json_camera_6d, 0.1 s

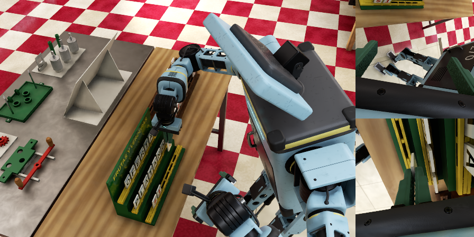R -37 88 1448, 5 68 73, -95 -20 26, 4. L 86 202 956, -10 -1 99, 63 -77 6, 110. Base. Camera 1253, -4 -68 -73
{"right": {"position": [-0.037, 0.088, 1.448], "rotation": [-0.321, 0.706, -0.632, -0.945, -0.201, 0.256], "gripper": 0.004}, "left": {"position": [0.086, 0.202, 0.956], "rotation": [-0.766, -0.637, -0.086, 0.634, -0.771, 0.058], "gripper": 0.110}, "base": [0.000, 0.000, 0.000]}

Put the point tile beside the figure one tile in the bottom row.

{"right": {"position": [-0.050, 0.136, 1.406], "rotation": [-0.321, 0.703, -0.635, -0.946, -0.201, 0.255], "gripper": 0.000}, "left": {"position": [0.087, 0.202, 0.955], "rotation": [-0.766, -0.637, -0.087, 0.634, -0.771, 0.057], "gripper": 0.110}, "base": [0.000, 0.000, 0.000]}
